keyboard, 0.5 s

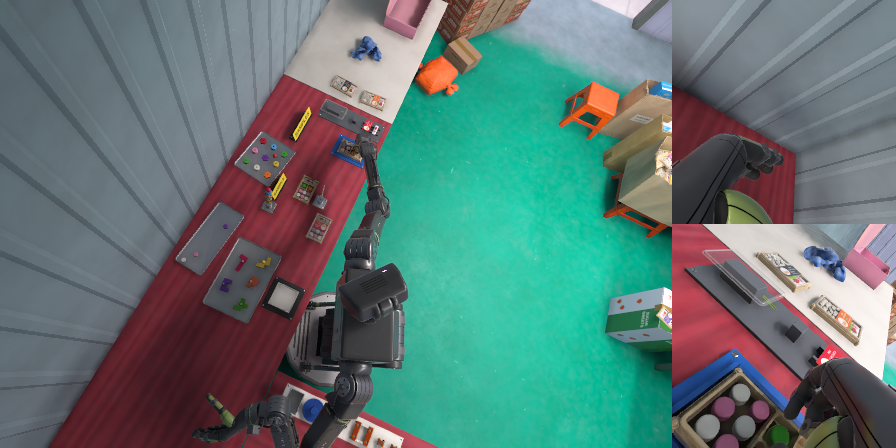R 342 1742 1022, -10 99 6, 15 -5 99, 11, tips 17 28 107, 17 66 108, 6 43 70, -10 41 63, -21 40 57. L -198 1336 -131, -90 18 39, 29 -42 86, 96, tips 15 12 123, 21 -106 124, 4 -106 125, -13 -107 122, -28 -104 102. Base. Camera 1761, 13 93 33, 99 -14 0

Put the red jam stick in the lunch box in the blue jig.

R> r5 z2 thumb 0 -1 -1 middle 0 0 2 ring 0 0 2 little 0 0 1
